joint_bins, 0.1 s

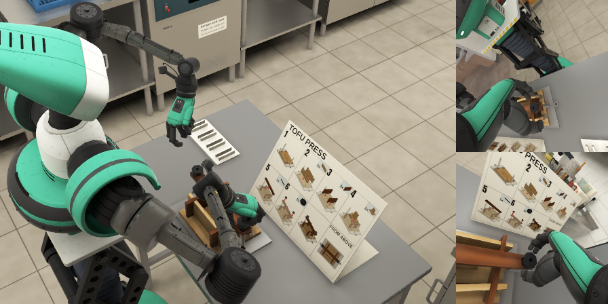R joints 54 62 -87 131 21 -84 98, 374 -191 154, 0 0 -100, 93 -36 0, 45, tips 16 17 124, 24 77 125, 7 77 126, -10 42 60, -22 40 54. L joints 101 48 -111 107 120 -74 -111, 371 129 252, 26 -6 -96, 90 37 22, 56, tips 15 -11 124, 24 -82 125, 6 -83 125, -10 -40 66, -22 -39 60. Torso joints 440. Base. Camera -218 -974 1409, 40 59 -70, 83 -56 1

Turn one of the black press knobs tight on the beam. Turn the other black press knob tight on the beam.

129 138 127 127 134 156 98 120 128 128 128 128 127 128 128 128 128 128 128 129 128 128 130 128 128 128 128 128 128 128 149 128 128 128 128 128 128 128 128 128 128 128 128 128 128 128 128 128 128 128
